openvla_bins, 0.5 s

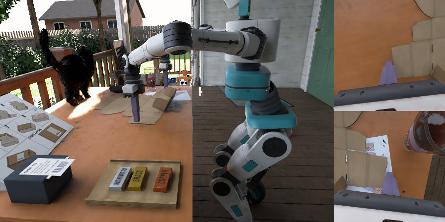R -5 -158 1523, 4 94 35, 23 -35 91, 0. L -135 35 1016, 4 93 36, 24 -36 90, 0. Base. Camera 413, -5 -94 -35

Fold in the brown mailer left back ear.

128 127 131 126 128 127 0 127 129 125 128 129 127 0 128 128 128
